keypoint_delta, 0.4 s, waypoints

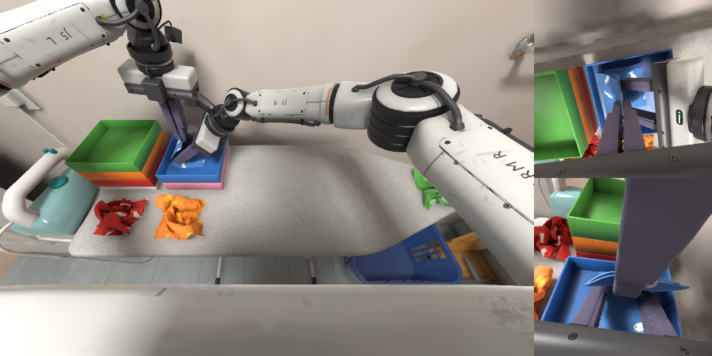R -257 396 369, -77 63 3, 3 -1 100, 44. L -227 320 367, -11 99 0, 99 11 -3, 3. Base. Head 0 55. Camera 1341, 0 82 57, 100 0 0

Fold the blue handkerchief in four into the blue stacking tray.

R517493498503503497503505497 L497505501511500501502501502 B500500500 E500500
